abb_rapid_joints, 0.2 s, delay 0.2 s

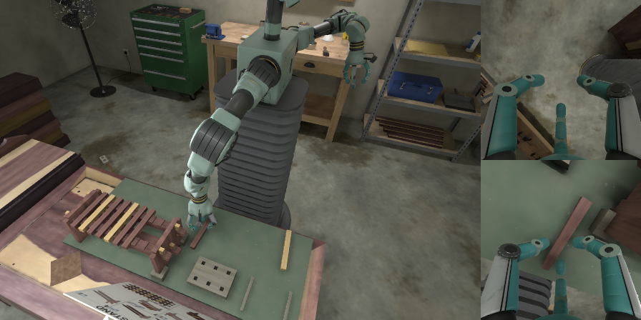R joints 151 85 97 114 -39 -38 -31, -48 -528 69, 4 -4 -100, -100 7 -4, 43, tips 0 -29 147, 26 15 147, -26 15 147. L joints 101 60 -81 138 -123 113 -56, 386 238 424, 26 -5 -97, -14 -99 2, 59, tips 0 37 146, 33 -19 147, -33 -19 147. Torso joints 484. Base. Camera 293 -1054 969, -25 70 -67, 93 36 3
T_ROB_R: MoveAbsJ [150.8,85.4,97.3,114.3,-39.1,-38.0,-30.6], vmax, fine, tool0;
T_ROB_R: g_MoveTo 43.2;
T_ROB_R: Set_thumb [0.0,-29.5,146.5];
T_ROB_R: Set_index [25.7,14.7,146.5];
T_ROB_R: Set_middle [-25.8,14.7,146.7];
T_ROB_L: MoveAbsJ [101.1,59.5,-80.9,137.6,-123.4,112.9,-56.4], vmax, fine, tool0;
T_ROB_L: g_MoveTo 59.3;
T_ROB_L: Set_thumb [0.0,37.3,146.2];
T_ROB_L: Set_index [32.8,-18.8,146.7];
T_ROB_L: Set_middle [-32.8,-18.8,146.7];
Set_torso [484.1];
Set_base [0.0,0.0,0.0];

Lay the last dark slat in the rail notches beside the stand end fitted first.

T_ROB_R: MoveAbsJ [150.8,84.4,98.5,111.9,-45.3,-30.4,-34.0], vmax, fine, tool0;
T_ROB_R: g_MoveTo 43.0;
T_ROB_R: Set_thumb [0.0,-29.0,147.0];
T_ROB_R: Set_index [25.7,14.4,147.2];
T_ROB_R: Set_middle [-26.1,14.6,146.7];
T_ROB_L: g_MoveTo 59.7;
T_ROB_L: Set_thumb [0.0,37.5,146.3];
T_ROB_L: Set_index [32.9,-18.8,146.8];
T_ROB_L: Set_middle [-32.9,-18.8,146.8];
Set_base [0.1,0.1,0.0];
